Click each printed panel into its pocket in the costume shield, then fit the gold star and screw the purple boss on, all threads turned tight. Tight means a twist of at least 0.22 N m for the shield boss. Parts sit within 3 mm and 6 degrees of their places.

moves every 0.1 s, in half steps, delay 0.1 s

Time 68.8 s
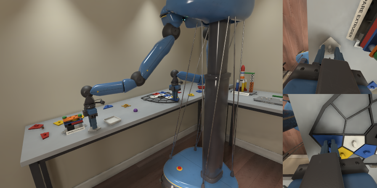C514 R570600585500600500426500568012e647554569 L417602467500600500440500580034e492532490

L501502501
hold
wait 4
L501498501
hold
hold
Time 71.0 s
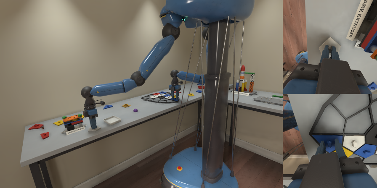C514 R570600585500600500426500568034e647554569 L417601467500600500440500580012e493532491

R507456507500504500500 L510458507
R522454520500516500500 L525454523500504500500
R543464536500530500500 L546462542500508500500
R564482552500544500500 L566472562500512500500
R578496563500554500500 L581484577500516500500
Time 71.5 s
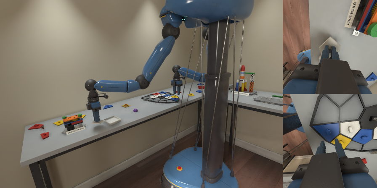C514 R579590592500600500443500582034e651553566 L426591476499600500444500583012e504541496

R588502570500558500500 L592494586501516499500
R594502576500562500500 L598500589501518499500
R594500579501564499500 L599502593500518497500
R592500577501564499500 L598502592500518497500
R594500576501566499500 L598502592501518499500
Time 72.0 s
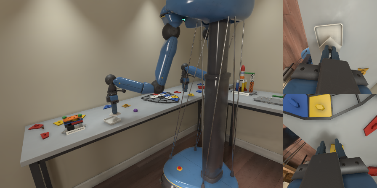C514 R606590615499600499504501600034e653551553 L455590503500600499460500592012e529552507

R595500575501566499500 L598502592501518499500
R595500572500564497500 L598502592501518499500
R595500569500564497500 L599502593501518499500
R595502566503564497500 L599502593501518499500
R597502562503564497500 L598502592501518499500
